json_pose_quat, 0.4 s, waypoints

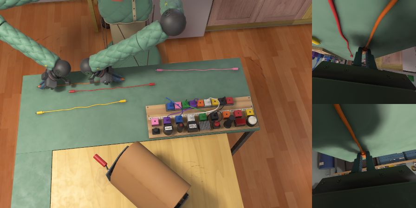R 597 -502 16, 0 -71 -71, 100 0 0, 12. L 597 -74 16, 0 71 -70, -100 0 0, 12. Base. Camera 1468 -5 1451, -43 7 -90, 11 99 2
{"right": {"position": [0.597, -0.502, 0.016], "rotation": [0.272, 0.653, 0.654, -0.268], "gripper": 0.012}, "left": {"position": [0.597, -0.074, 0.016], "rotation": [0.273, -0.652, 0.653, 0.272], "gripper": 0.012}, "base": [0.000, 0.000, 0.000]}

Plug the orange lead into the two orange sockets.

{"right": {"position": [0.598, -0.494, 0.030], "rotation": [0.269, 0.659, 0.651, -0.263], "gripper": 0.000}, "left": {"position": [0.598, -0.072, 0.031], "rotation": [0.272, -0.658, 0.649, 0.268], "gripper": 0.000}}
